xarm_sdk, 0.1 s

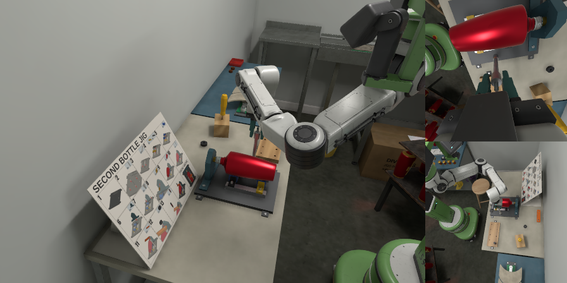R 709 -26 186, 0 0 -100, 100 0 0, 29. Base. Camera 616 934 797, 22 -79 -57, -96 -29 4
arm.set_servo_cartesian([708.8, -25.9, 186.2, 179.9, -0.1, 90.2])
arm.set_gripper_position(262)
base.move(0.0, 0.0, 0.0)

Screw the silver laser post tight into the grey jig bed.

arm.set_servo_cartesian([708.5, -25.8, 186.8, 180.0, -0.1, 101.4])
